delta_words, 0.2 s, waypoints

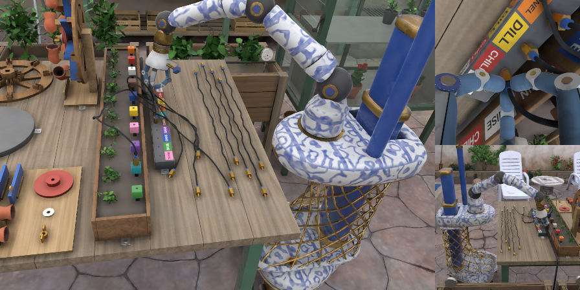R -177 741 1222, -18 98 -12, -90 -22 -37, 9, tips 0 -12 132, 11 6 132, -10 6 132. Base. Camera 805, 6 63 77, 100 -9 0

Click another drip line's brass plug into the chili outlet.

R down 5 tipaway 0 close 9t500514490i481490484m518490484 B500500500
